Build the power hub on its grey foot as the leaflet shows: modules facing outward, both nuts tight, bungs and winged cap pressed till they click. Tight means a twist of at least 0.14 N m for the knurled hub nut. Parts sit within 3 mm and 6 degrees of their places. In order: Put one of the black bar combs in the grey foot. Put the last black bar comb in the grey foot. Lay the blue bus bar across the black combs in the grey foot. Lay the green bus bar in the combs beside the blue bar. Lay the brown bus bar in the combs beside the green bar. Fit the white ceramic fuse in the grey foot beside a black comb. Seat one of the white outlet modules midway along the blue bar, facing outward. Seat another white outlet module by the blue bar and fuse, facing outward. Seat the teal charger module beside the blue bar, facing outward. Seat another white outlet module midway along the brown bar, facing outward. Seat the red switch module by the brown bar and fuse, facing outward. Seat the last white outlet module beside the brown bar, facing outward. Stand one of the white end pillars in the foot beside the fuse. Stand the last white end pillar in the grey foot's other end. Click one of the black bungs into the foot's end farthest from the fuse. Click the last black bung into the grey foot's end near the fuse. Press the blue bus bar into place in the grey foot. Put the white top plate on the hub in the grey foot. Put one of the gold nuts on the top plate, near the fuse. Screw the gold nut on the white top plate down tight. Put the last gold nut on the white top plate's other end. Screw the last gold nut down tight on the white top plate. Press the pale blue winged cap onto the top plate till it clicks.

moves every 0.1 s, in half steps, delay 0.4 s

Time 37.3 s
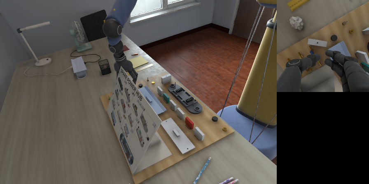C540 R457654450510599505598491480013t500481676i515517678m485516678e510507515

hold
hold
hold
hold
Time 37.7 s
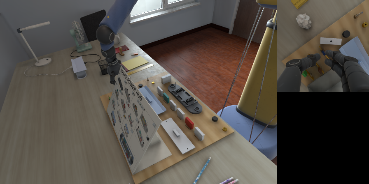C540 R450659450509599504597492475013t500481676i515517678m485516678e510511509

hold
hold
hold
hold
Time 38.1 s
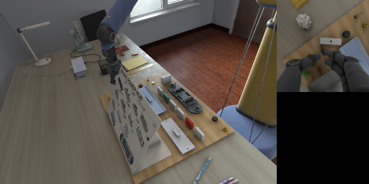C540 R451659450509600504597493476013t500481676i515517678m485516678e510511509

hold
hold
R504496499
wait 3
R504508499498502500500
R504522497
R502530500
R502524498
R504514501
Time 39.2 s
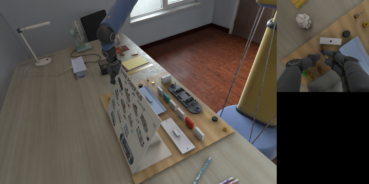C540 R451660449509600504597493475013t500481676i515517678m485516678e510511510

hold
hold
hold
hold
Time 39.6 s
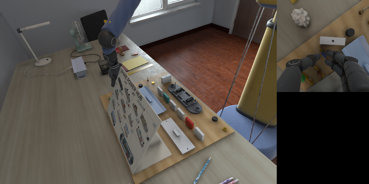C540 R451666449509600504597492475013t500481676i515517678m485516678e511516507

R502496500
hold
hold
Rt500504500i500496500m500497500
Rt500505500i500495500m500496500
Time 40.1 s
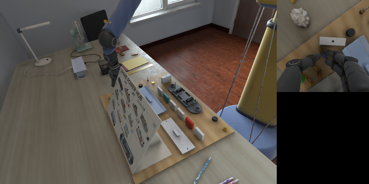C540 R451665449509600503597492475013t500481676i515517678m485516678e511515508

Rt500505500i500495500m500496500
Rt500505500i500495500m500496500
Rt500505500i500495500m500496500
Rt500501500i500499500m500496500
Rt500499500m500496500
